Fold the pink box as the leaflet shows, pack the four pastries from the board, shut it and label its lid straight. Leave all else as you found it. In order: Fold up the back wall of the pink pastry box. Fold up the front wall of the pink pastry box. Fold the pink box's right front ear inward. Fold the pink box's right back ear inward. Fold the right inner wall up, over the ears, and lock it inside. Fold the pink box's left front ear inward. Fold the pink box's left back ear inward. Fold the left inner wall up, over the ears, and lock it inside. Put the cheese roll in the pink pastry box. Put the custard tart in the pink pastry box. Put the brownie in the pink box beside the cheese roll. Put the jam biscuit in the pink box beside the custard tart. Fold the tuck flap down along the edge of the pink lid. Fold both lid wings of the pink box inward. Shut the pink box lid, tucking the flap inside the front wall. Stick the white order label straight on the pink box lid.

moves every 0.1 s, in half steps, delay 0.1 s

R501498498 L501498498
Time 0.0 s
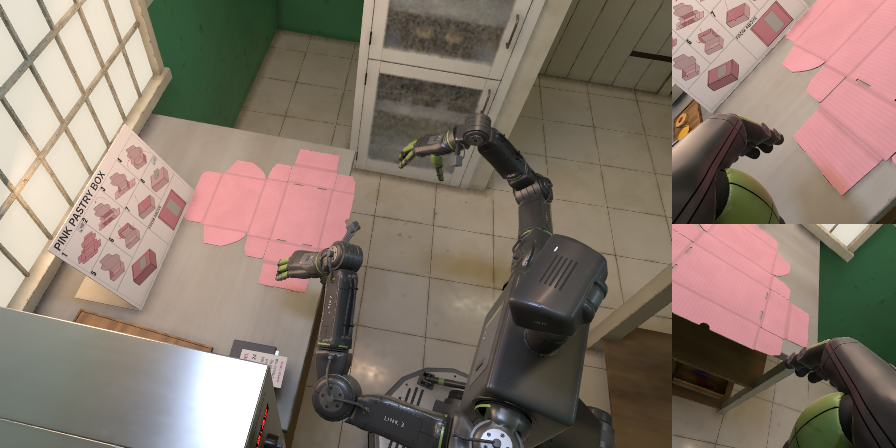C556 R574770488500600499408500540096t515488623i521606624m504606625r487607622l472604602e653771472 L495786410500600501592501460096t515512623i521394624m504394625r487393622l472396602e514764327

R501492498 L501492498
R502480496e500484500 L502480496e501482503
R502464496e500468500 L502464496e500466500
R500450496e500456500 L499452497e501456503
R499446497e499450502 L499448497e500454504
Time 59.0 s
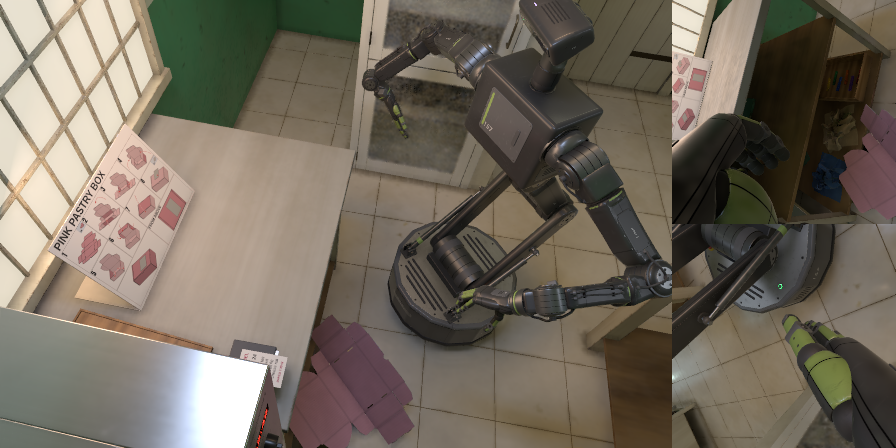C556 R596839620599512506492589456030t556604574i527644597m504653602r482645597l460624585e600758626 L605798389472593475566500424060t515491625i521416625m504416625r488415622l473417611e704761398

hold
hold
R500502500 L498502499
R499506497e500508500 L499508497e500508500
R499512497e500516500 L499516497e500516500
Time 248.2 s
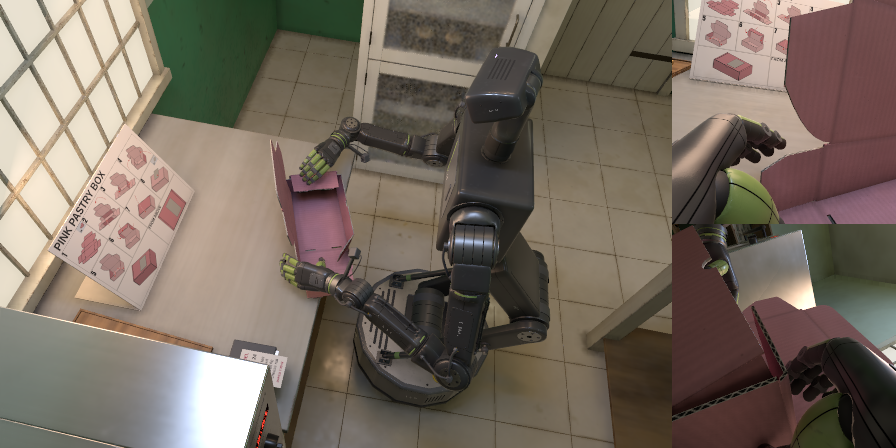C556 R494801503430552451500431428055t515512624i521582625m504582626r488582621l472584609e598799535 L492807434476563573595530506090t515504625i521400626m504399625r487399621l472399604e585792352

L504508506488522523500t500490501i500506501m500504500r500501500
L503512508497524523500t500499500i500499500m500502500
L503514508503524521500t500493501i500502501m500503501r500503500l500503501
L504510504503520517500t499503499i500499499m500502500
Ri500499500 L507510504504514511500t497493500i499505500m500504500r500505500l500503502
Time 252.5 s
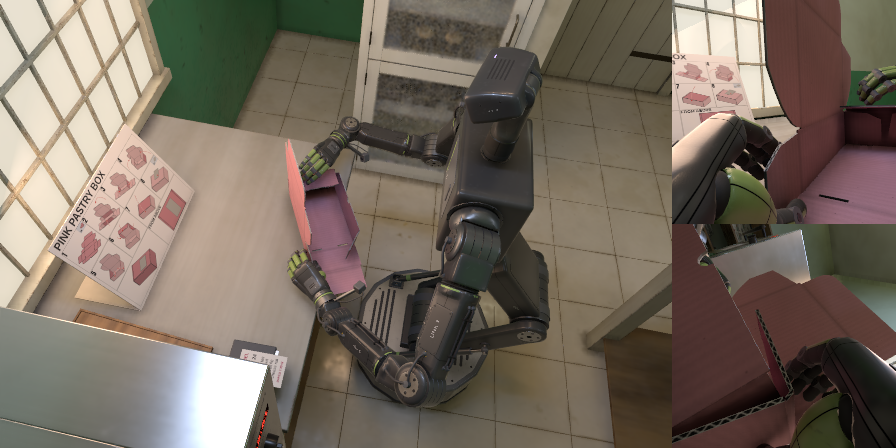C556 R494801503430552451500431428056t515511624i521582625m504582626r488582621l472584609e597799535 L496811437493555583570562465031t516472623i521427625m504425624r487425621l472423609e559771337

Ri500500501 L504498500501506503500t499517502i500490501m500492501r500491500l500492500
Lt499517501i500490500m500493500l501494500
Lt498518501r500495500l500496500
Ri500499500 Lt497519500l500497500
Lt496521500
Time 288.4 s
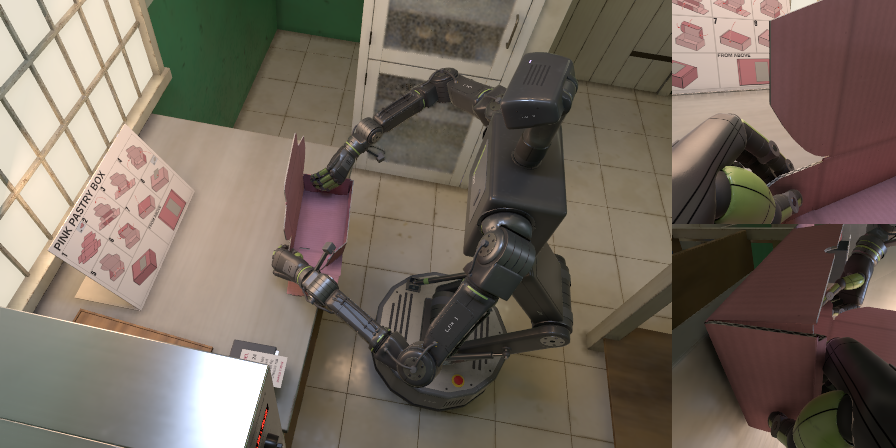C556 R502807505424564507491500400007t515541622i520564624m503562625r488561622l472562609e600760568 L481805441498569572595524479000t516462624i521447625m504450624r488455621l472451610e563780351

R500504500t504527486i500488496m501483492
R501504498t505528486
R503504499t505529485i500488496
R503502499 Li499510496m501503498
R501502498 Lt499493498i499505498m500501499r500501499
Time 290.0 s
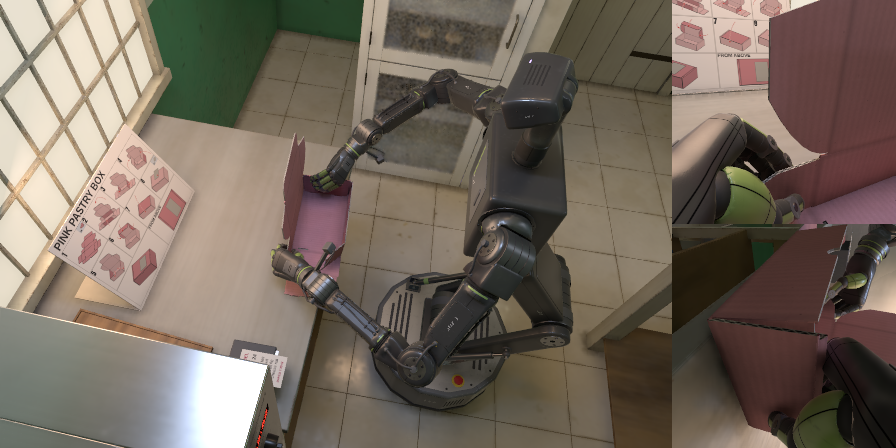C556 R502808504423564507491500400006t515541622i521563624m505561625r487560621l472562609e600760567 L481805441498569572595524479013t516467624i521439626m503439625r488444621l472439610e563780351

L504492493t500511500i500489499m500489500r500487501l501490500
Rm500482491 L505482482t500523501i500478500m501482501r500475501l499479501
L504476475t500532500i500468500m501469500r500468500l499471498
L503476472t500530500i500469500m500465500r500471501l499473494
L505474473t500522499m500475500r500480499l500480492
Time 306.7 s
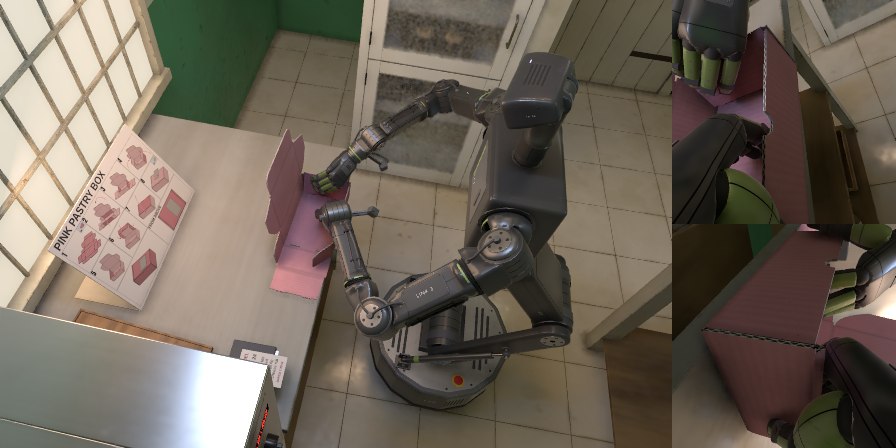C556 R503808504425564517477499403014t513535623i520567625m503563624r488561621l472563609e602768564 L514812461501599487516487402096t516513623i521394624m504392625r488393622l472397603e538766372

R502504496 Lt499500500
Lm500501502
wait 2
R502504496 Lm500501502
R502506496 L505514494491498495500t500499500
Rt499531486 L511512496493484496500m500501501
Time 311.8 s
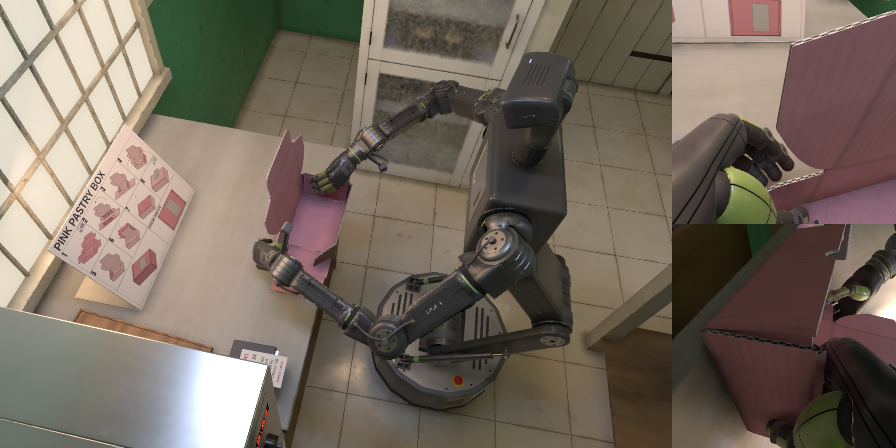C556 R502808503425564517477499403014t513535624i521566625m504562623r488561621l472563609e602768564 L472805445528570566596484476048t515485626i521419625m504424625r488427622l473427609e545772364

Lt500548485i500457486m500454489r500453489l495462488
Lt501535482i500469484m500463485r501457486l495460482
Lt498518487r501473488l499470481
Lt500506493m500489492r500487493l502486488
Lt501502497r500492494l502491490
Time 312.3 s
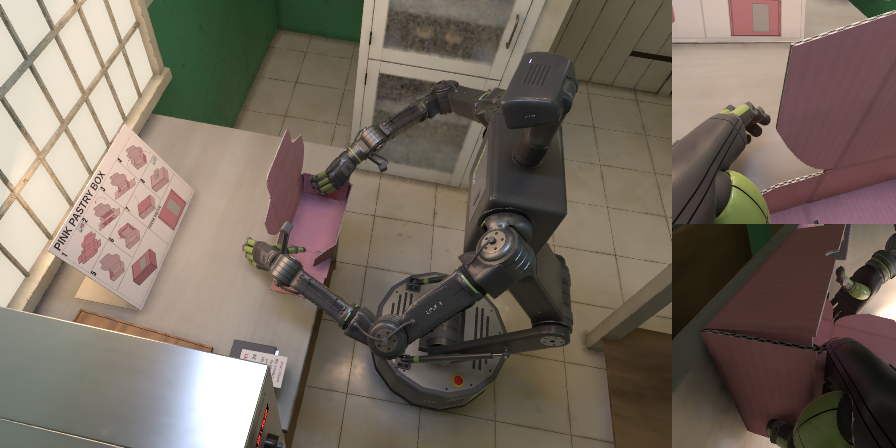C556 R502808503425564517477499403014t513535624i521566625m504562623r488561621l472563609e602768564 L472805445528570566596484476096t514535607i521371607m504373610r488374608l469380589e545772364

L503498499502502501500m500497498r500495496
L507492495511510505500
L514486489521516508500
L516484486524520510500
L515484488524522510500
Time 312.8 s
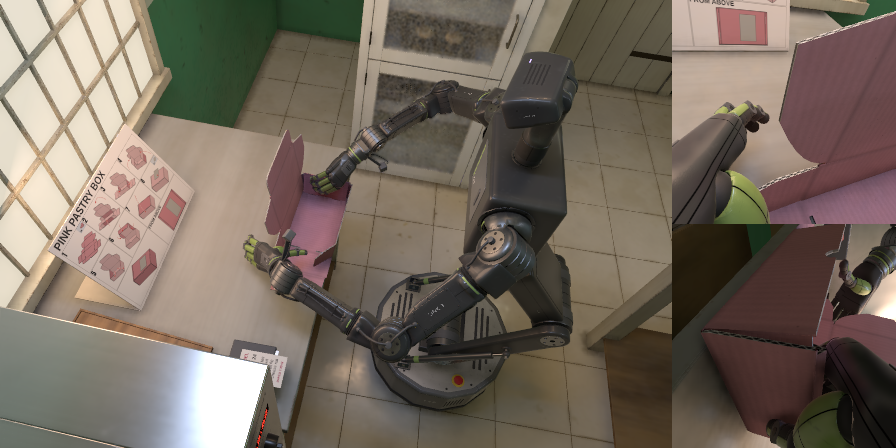C556 R502808503425564517477499403014t513535624i521566625m504562623r488561621l472563609e602768564 L475802444532563570593493464096t515536606i521370607m504370608r488369604l469375583e548774363

Rt503531485m501486493 L514484489524522510500
L515484488524522510500
L517486488524522510500
L518484491526522511500
L522486491526520506500
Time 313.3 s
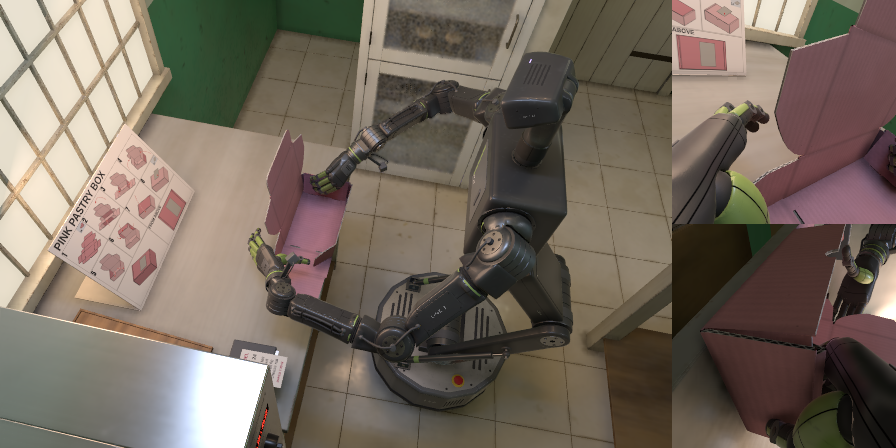C556 R502808503425564517477499403014t514535624i522566625m505562624r488561621l472563609e602768564 L479798441542550576583513446096t515536606i521370607m504370608r488369604l469375583e550778366

L530490495526520502500
L538494497526516502500
L540496500522510500500
L540498500516502499500
L538500504512494499500
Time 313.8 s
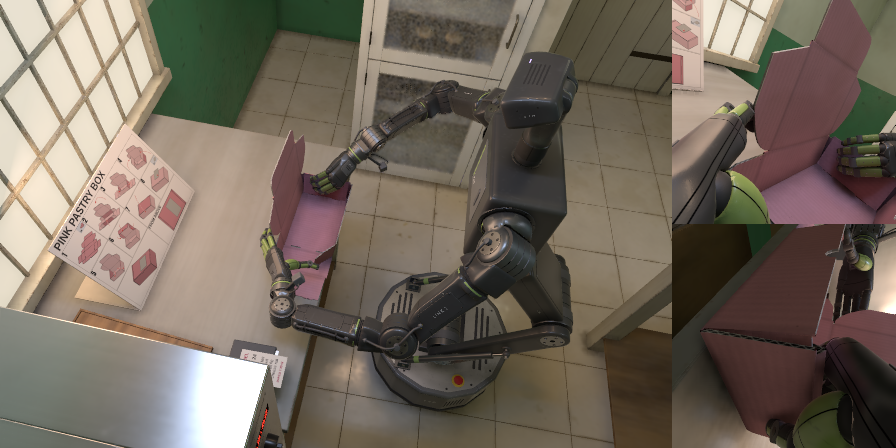C556 R502808503425564517477499403014t514535624i522565625m505562623r488561621l472563609e602768564 L489796440550534580577526441096t515536606i521370606m504370608r488369604l469375583e555784368

L538502506509490500500e546526476
L536502505506490501500i501501501
L522500505504494502500
Rt504533485i499484494
R502508501
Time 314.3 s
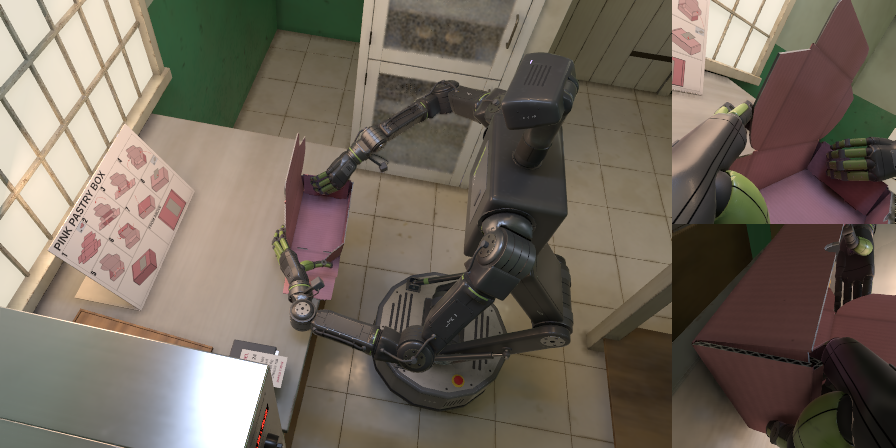C556 R503808503425564516478499402014t513534624i522564624m505562623r488561621l472563609e602768564 L495796441544530585580530448096t515536606i521370606m504370608r488369604l469375583e563788364

hold
L500498500i500501501
L486500493496506500500
L471500483493512496500
L469502477489514490500
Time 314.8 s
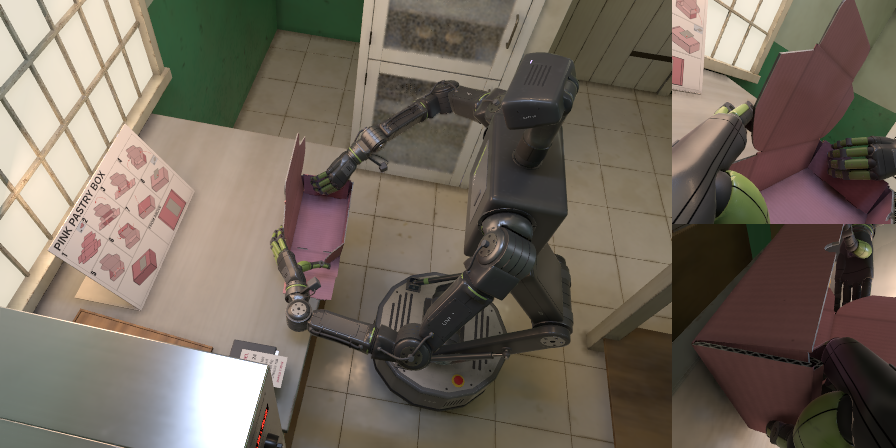C556 R503808503425564516478499402014t513534624i522564624m505562623r488561621l472563609e602768564 L492797439548531582578527444096t515536606i521371607m504370608r488369604l469375583e558786365

Rt505533484m500487494 L477506479483514485500
L488512480480512478500
L500516482479508476500i500499499
L509524487480506481500
L512528490485504486500
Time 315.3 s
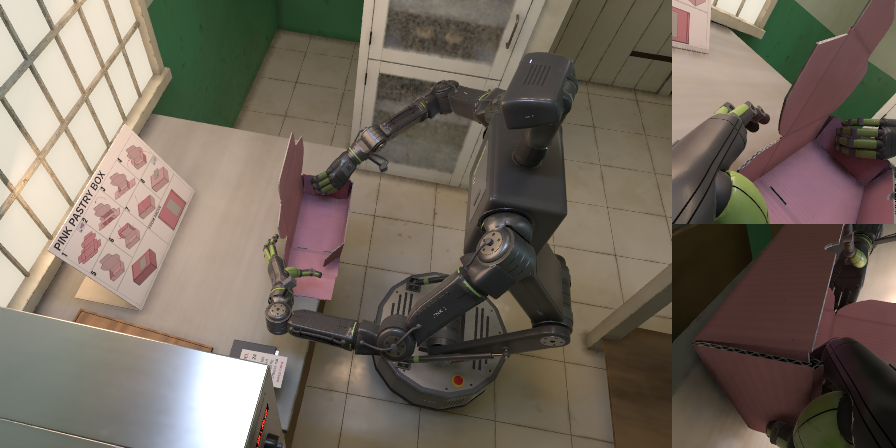C556 R503808503425564516478499402014t513534624i522564624m505562623r488561621l472563609e602768564 L490801434562534571575502434096t515536606i521370607m504370608r488369604l469375583e550779366

L510520494
hold
Rt506534483
hold
L504498502500498500500
L519500503500484500500
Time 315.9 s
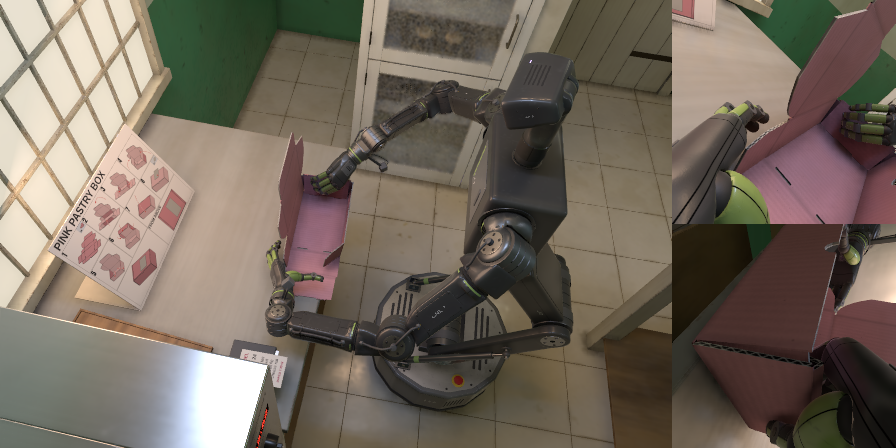C556 R503808503425564516478499402014t513534624i522564624m505562623r488561621l472563609e602768564 L491804434563534570575497434096t515536606i521370607m504370608r488369604l469375583e550779366

L536502505503470499500
L541500507504464500500
L535498511503462499500
L529500517503462499500e568512458
L528500521502464501500i500501501
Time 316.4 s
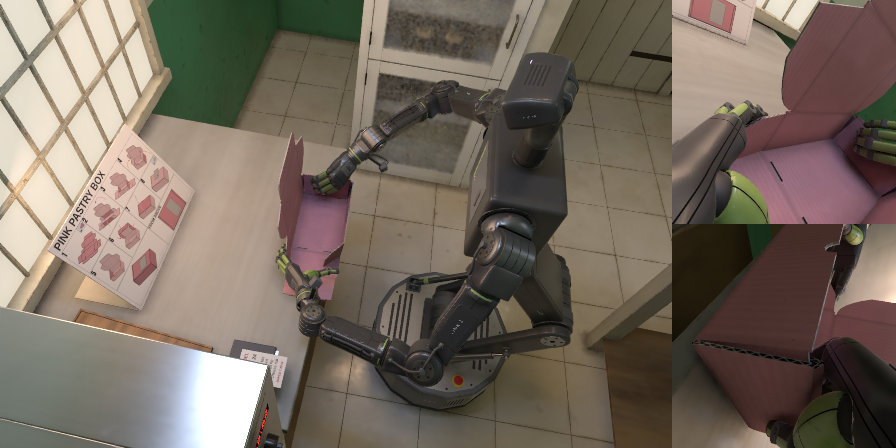C556 R503808503425564516478499402014t513534624i522564624m505562623r488561621l472563609e602768564 L499804437537532587592498461096t515536606i521369606m504370608r488369604l469375583e571786352

Rt507534483 L522500522502464501500
L518500522502464501500i500503502
L514500521500468500500
L510500516500474500500
L510498516501480503500i499503502e513506500
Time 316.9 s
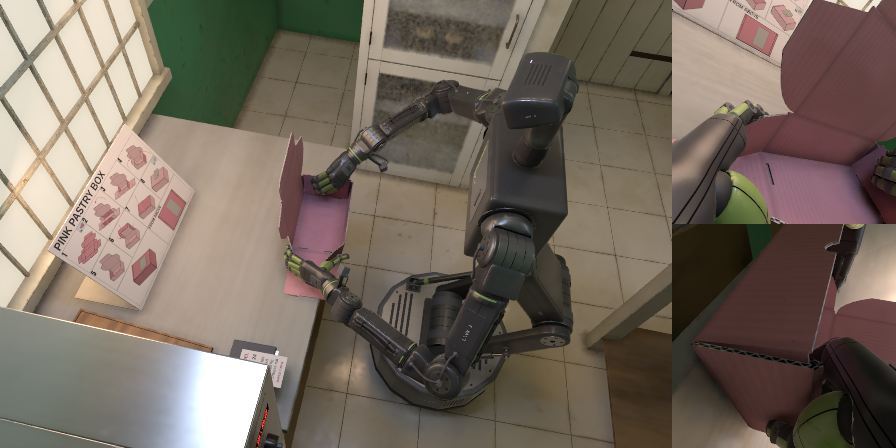C556 R503808503425564516478499402014t513534624i522564624m505562623r488561621l472563609e602768564 L502805443508532595600499491096t515536606i522370606m504370608r488369604l469375583e578784345

L509496513502484501500e525524517
L504498506e518518514
Li500502502e504506506
hold
hold
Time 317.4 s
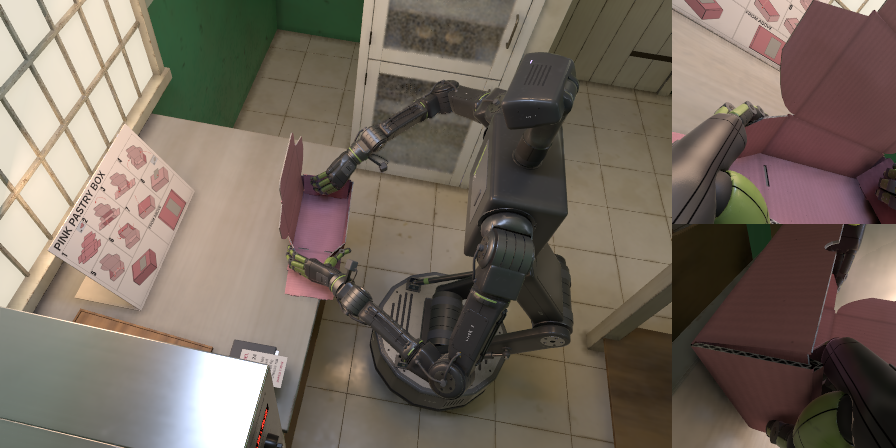C556 R503808503425564516478499402014t513534624i522564624m505562623r488561621l472563609e602768564 L502804444501531595600499499096t515536606i521371607m504370608r488369604l469375583e582787347

Rt508534483
L503498504i501501501
L505498512500496500500
L506498519500492500500
L503500520500492500500
L501498521
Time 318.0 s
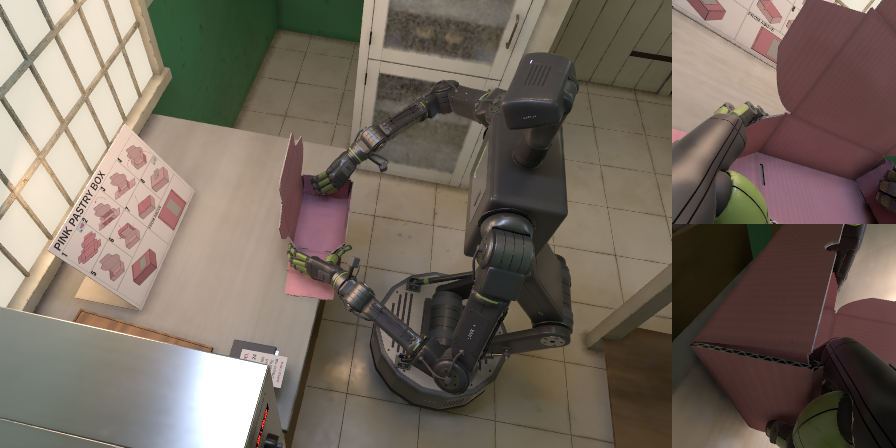C556 R503808503425564516478499402014t514534624i522564624m505562623r488561621l472563609e602768564 L503805447497531595600499503096t515537606i521370607m504370608r488369604l469375583e587793353

L499498515
L500498509
Lt501499501i500502501
Rt509535483m500488495
hold
Lt501499501
R503508499501500498500 Lt501499502
R504504504501488498500
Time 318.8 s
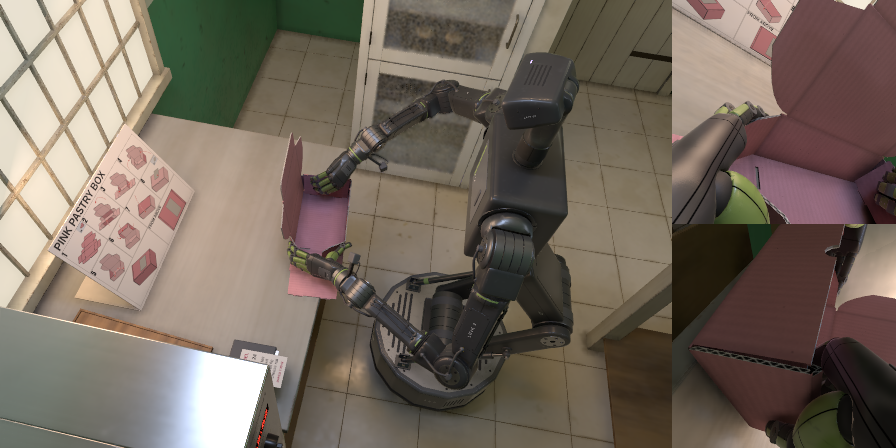C556 R503808503425564516478499402014t514534624i522563624m505562623r488561621l472563609e602768564 L503804448497531595600499503096t515537606i521370607m504370608r488369604l469375583e587794355

R508500511501478498500
R505498507501484498500t508531485i498486495m500489495
R504496497t506524489i499488496m500491496 Lt501499501r500503503l501502503
R502496492500498500500t502509497i500495499m500496499 Lt500496503m500501501r500506505l502505506
R503496490t499499500i501500500m500501500r500501500l500501500 L503498499t500494504i500502502
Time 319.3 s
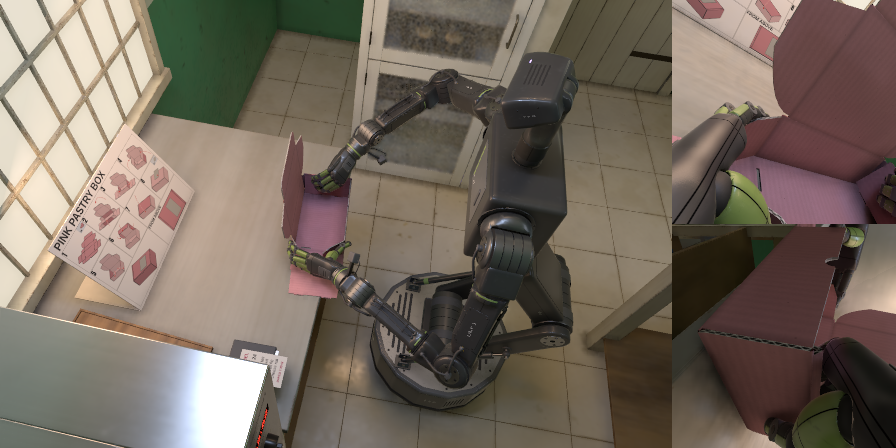C556 R503808504424564509489500401014t516534624i521565625m504561623r488561621l472563609e600760567 L503805449497531595600499503096t515536607i521371607m504370608r488370606l470376585e587794355

R503498490t499498500i500502500m500503500r500503500l500503500 L504496497
R503498490t499501500i500501500m500502500r500501500l500501500 L505496498m500501501r500502501
R502498492t500501499i500502500m500503500r500503500l500503500 L505498498500498500500t501497502i500503501r500501501
Rt500501499i500503500r500503500l500503500 L504498497m500501501r500501501l500501501
R502498496m500501500 L504496497t501498502i500503502m500501501r500501501
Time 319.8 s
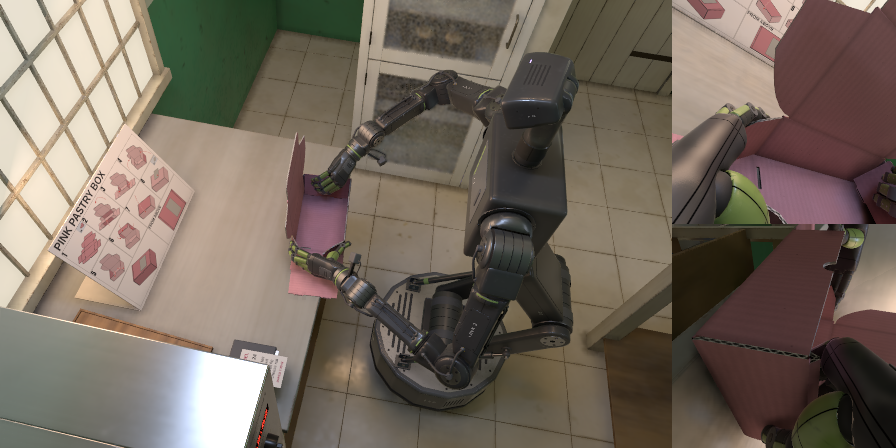C556 R503807502424564508490500401024t515527625i522568625m504564623r488564621l472566609e600761567 L504804448497531595600499504096t515533609i521373609m504371610r488375610l471380589e589795355

Rt500503499 L504496497
Rt500504499i501500500 L503498499500498500500
L503498499t500498502m500502501r500501501l500501501
Rt500505498 Lt500497502
Ri500499499 Li500502502r500501501
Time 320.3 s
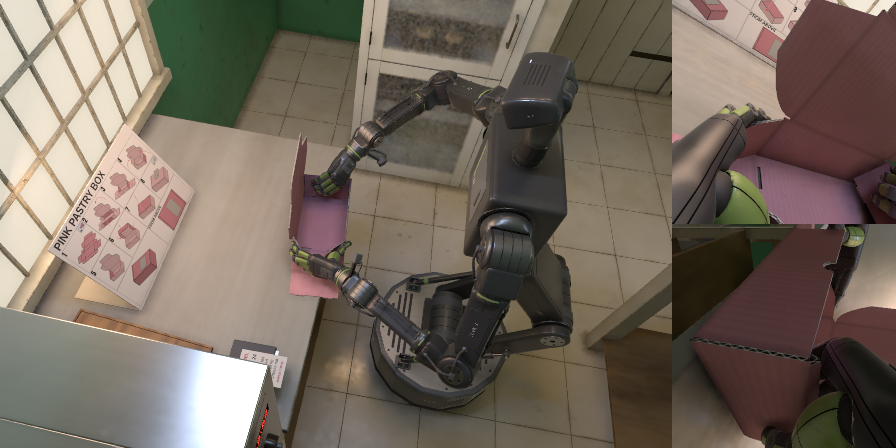C556 R503808502424564508490500401026t515527624i522571625m504565623r488566621l472568609e600761567 L504804448496531595600499505096t515532611i521374610m504373611r488377611l471381590e590795356

Rt500505498 Li500503502r500501501l501501501
Rt500503500i499500501m500503502r500499500l500499500
Rt501508499i499497500m500501501 Lt501498502m500501501
Rt501516496i499493499m500499500 Ll500501501
Rt502519495i499491498m500497499
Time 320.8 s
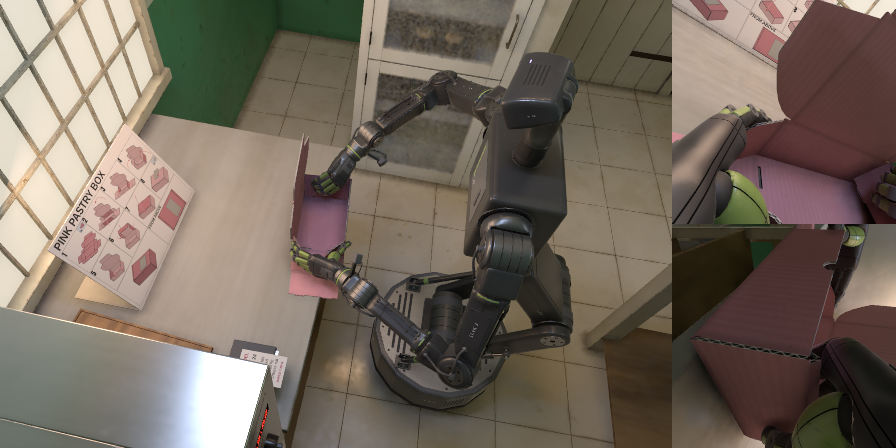C556 R503808502424564508489500401025t515528624i522570625m504566625r488565621l472567609e600761567 L504804448496531595600499505096t515531612i521375611m504374612r488378612l472382591e590795355

Rt501515496i499493499r500499500l500499500 Lt501498501r499501501l500502502
Rt500508498i500497500 Li501502502m500501501l500501501
Rt500503499i500501500m500501500r500499500 Lr500502501
Rt500501500m500501501 Ll500501501
Rt500501500i500502500m500502501 Lt501497502i500503502r500502501
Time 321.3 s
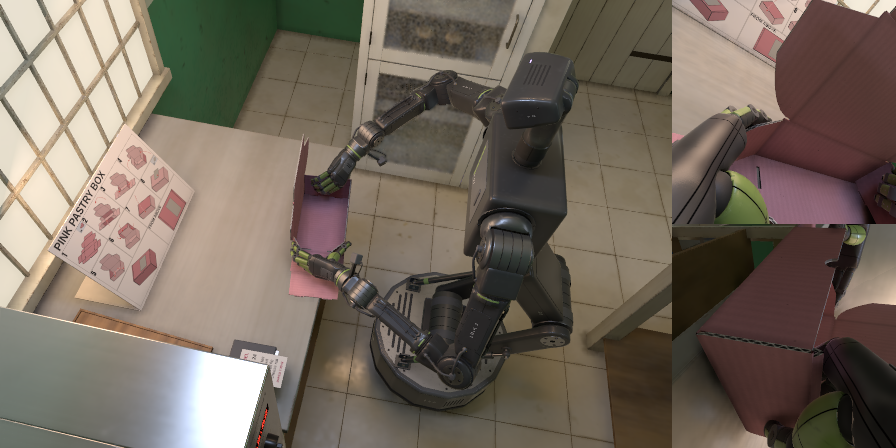C556 R503808502424564508489500401019t515531624i521567624m504564624r488564621l472566609e600761567 L504804448496531595600499505096t514531611i521375611m504375613r487379613l471383592e590795355

Rt499501500i500502501 Lr500502501
Rt499501500
Lr500503501
Rt500502499m500501500
Lm500501500
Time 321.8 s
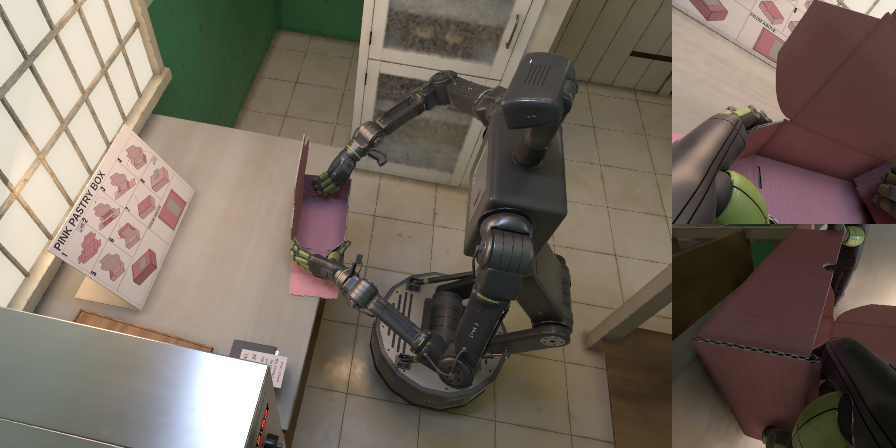C556 R503807502424564508489500401025t514527625i521570625m504566625r488564621l472566609e600761567 L504804448496531595600499505096t515530612i521376612m504376613r487380613l472384593e590795356

R502498501t500507498i500498499m500499500 Li501502501
R503496504t501513497i500495499m500498500
R504496506t502524492i500489497m500495498 Lr500501501
R503494504t504534486i500482495m500492497 Li500501500
R503494504t504533484i499482494m500492497 Lr500502501
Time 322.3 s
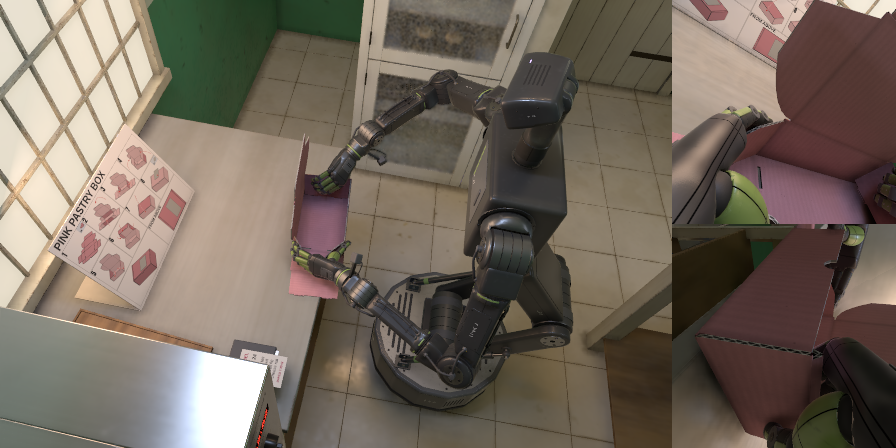C556 R503807503424564508489500401014t515535623i521565624m504563624r488564621l472566609e600760568 L504804448496531595600499505096t515531612i521376612m504377613r487380613l472384593e590795355

R504494504t504530485i499485495m500492497r500497500l500497500 Lt501497502
R504494504t505527486i499485495m500491497
R504494502t505526487m500490497r500497500l500497500e497486505
R503494499500498500500t505527486i499483493m501488496r500495498l500497500e496488504
Rt506528486r500495498l500497500
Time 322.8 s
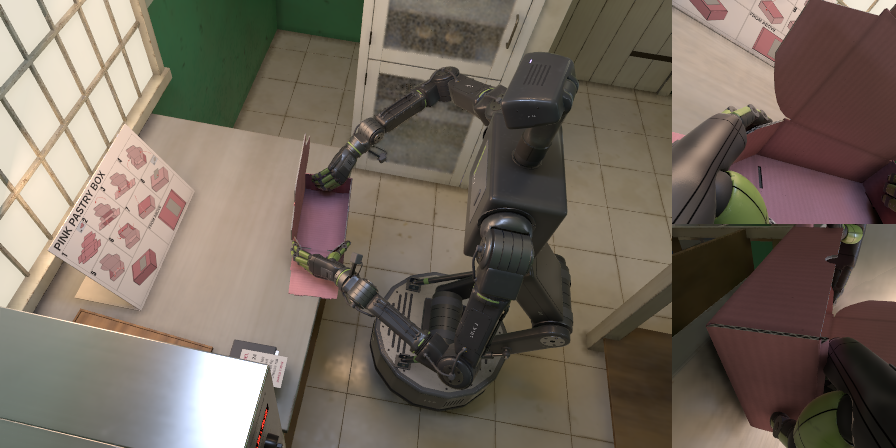C556 R503806505424564508490500401005t514541621i521561624m504561624r488562622l472563609e600758569 L504804448496531595600499504096t515529613i521376611m504377613r487380613l472384593e589795355

Rm501488495 Lr500502501
hold
hold
hold
Li500501501m500499500
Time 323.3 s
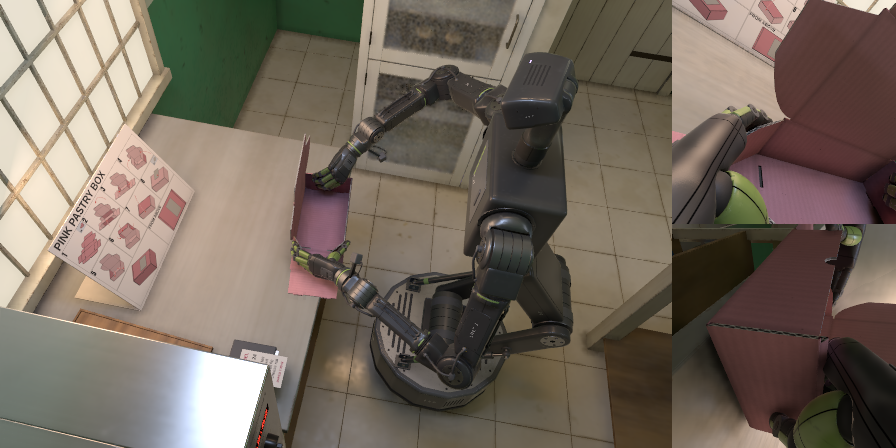C556 R504806505424564507490500400005t514541622i520560624m505560624r488560621l472560609e600758569 L504804448496531595600499504096t515528613i521376611m504376613r487380613l472384593e589795355

Lr500501501
Lt500501500i500500501
Lt500501499
Lt500501499
Li500501500
R501502498t505524489i500488496m500490496r500497499 Lt500496503i500503501r500501500
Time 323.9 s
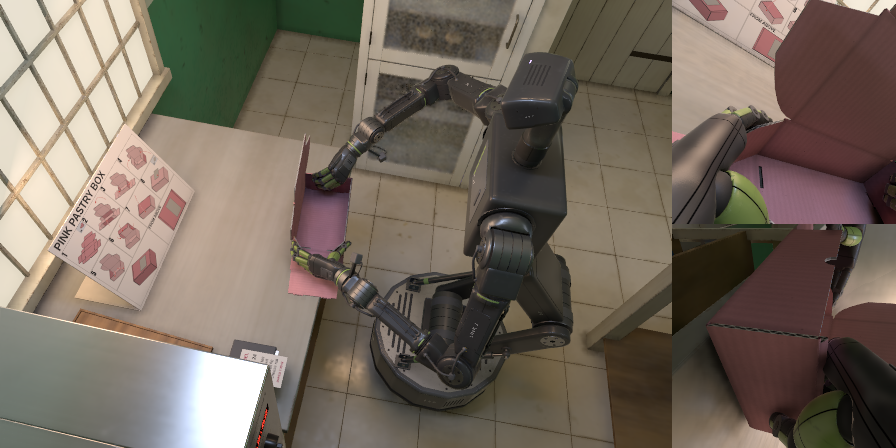C556 R504806505424564507490500400005t514541622i520560624m505560624r488560621l472560609e600758569 L504804448496531595600499504096t515531612i521375612m504376613r487380614l472384593e590795355

R497510496500502500500t504517493i500491498m500492497r500498500 Lt501494504m500501500
R496518494496502500500t504513496i501494499r500499500
R498518495483500503500t503510497m500493497 Li500503502m500501501
R502522501479500501500t503510497i500496499m500494498 Lt500498501i500502501
R503530504487502500500t504509497i500500499m500496498r500499500 Lt500501500i500501500m500500501r500500501
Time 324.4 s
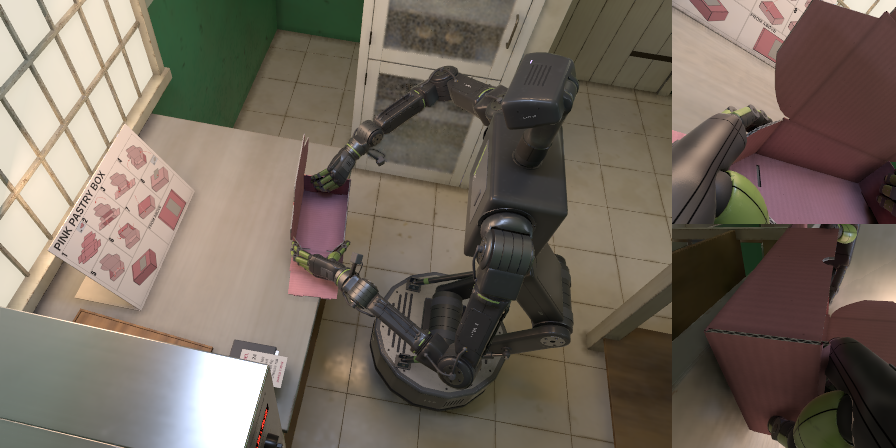C556 R503809504423563502490490401006t513537623i521559624m504559624r487560621l472560609e600758569 L504804448496531595600499505096t515528614i521375611m504376613r487380613l472384593e590795356

R501532503494502499500t505509497i500501500m500497498 Lt500502498i500499499m500499498r500499499l500499499
R503534504t504510497i499499500m500499500l501499500 Lr500499499
R503538504t504510497i499499500 Lt500501499m500499499
R504540502t504509497
R504538500502498501500 L496502503
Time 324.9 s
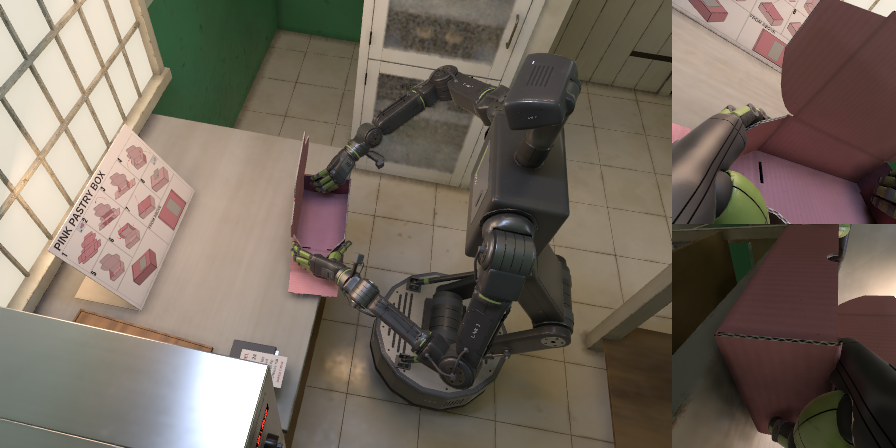C556 R502811504424565500488487402007t512537623i520558624m504559624r487560622l472561610e599758568 L505804448496530595600499505096t515530612i521374610m504374612r487377612l472383592e590795356

R496498503500500500500i500501500
hold
R496500496i500499500m500498500l500498499 Li500502501m500501501
Rt502509498
Li500501501
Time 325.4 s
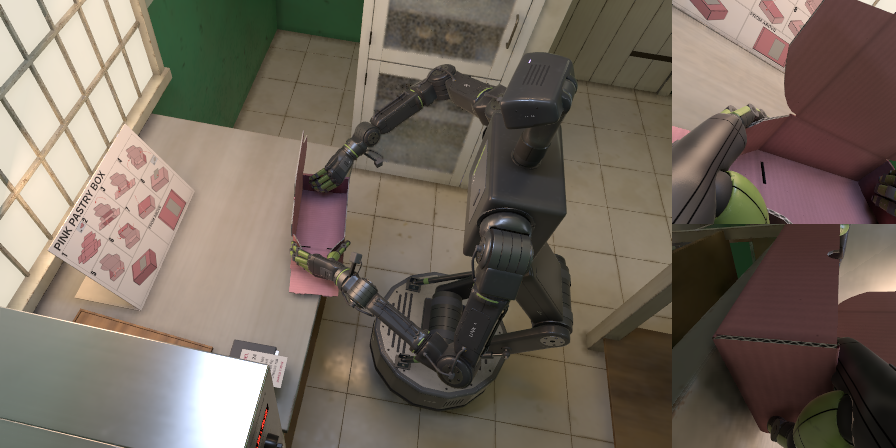C556 R501811505424566501488487402007t514537623i520558624m504559625r487561622l473561609e599757568 L504804448496531595600499505096t515530612i521375611m504375613r487378612l472383592e590795356

R508502497503500504500t503516494i500496498m500496498r501497499l499499500 L501496498500502500500
R514502498506504501500t504524489i500492497m500494497r501496499 L498498499500506500500
R518500496508506502500t504524489l500498500e515510501 L496500498502508501500
R519500494510508503500t503524489i500492497m500493497e522526496 L495500497502510501500
R518500496512508504500l500498499 L495498497500510500500
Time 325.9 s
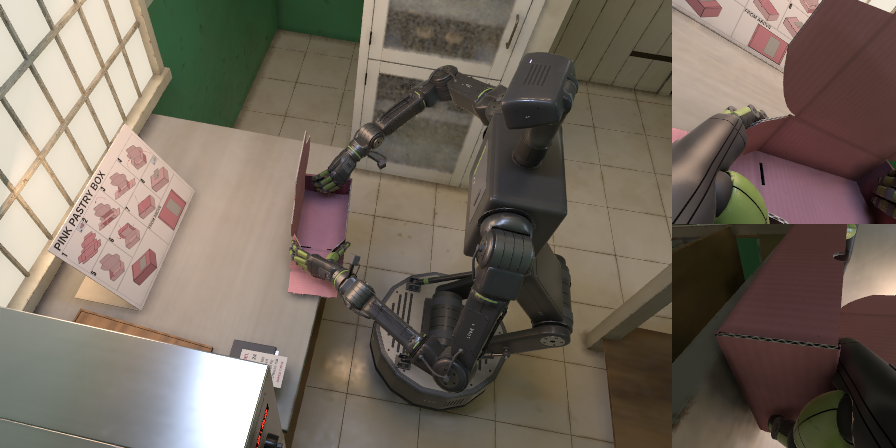C556 R504811504424565507484493401004t514539623i521557623m504559625r488560622l473560609e601760568 L503804448501530595600499499096t514531612i521375611m504375613r487378612l472383592e583790351

R517500497513508502500r500496499 L494498499500510500500
R515498501512508504500m501493497l500499500 L496498487500508500500t501504496i500496496m500496496r500495496l499496496
Ri499491497 L496498455t501504495l498496495e488460458
L501496431496502503500t501502497i500498498m500498498r500498499l499498498e520474461
R504500502 L507494425494510512500t500500499r500496497l499496495e541496476
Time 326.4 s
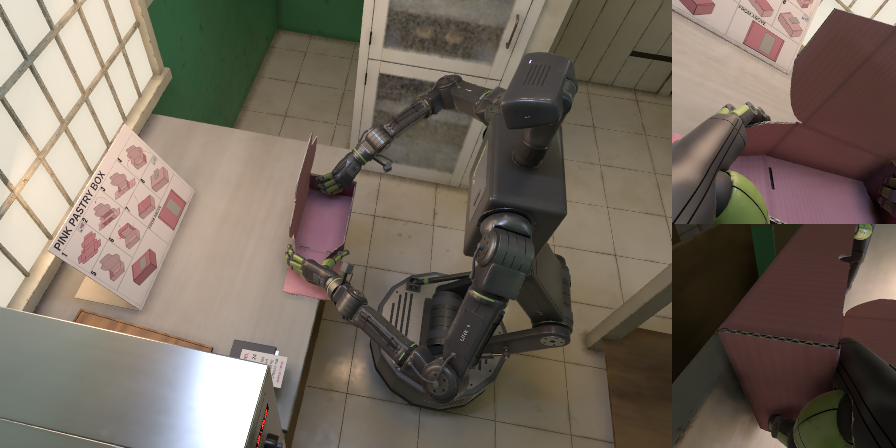C556 R507811504424563515480499402004t514539623i520558624m504559625r488559622l473559609e605765567 L502804439507532595600500493096t515534608i521372608m504372609r487374609l470380590e579781341

R504500502t501514494i500494498m500496498r500498499 L512494437490518520500t500499501i500499500m500499500r500499499l500498498e542508492
R504500502t500503500i500499500m500499500r500499500 L516496454488522523500t500495504i500502501m500501500e531512500
R504498500t500499500i500502500m500502500r500502500l500502500 L518498469487522525500t500497504i500504504m500504504r500503502l501501502e521510502
R504496500500502500500t500498500i500503500m500503500r500503500l500503500 L521500477486522527500t500498502i500501501m500500501e515506501
R504494500t500501499i500501500m500501500r500501500l500501500 L522500478486524527500t500495503i500503502m500502501r500505504l501503503e509500500
